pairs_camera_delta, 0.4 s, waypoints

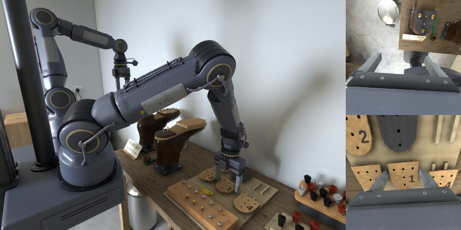R 217 269 720, 1 96 27, 62 21 -75, 79. L -269 -132 977, 0 96 27, 63 20 -75, 110. Base. Camera 473, 0 -96 -27

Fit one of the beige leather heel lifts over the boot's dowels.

R: position x=+1 y=-1 z=+0 rotation rx=+0.0 ry=+0.0 rz=-0.1 grip=-40 | L: position x=+0 y=+0 z=+0 | base forward=+0 left=+0 turn_left=+0.0
